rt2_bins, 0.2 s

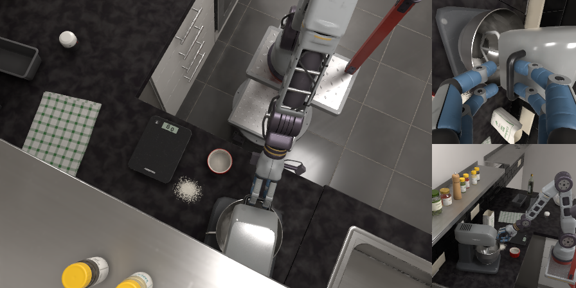R 631 84 282, 70 14 -71, 69 14 71, 22, tips 18 -17 146, 18 21 146, -18 21 147, -18 -17 146. Camera 761 17 1259, -21 -11 -97, -44 90 0

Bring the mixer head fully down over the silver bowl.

0 119 126 143 126 129 126 195 128 126 128 128 128 128 128 130 127 128 126 128
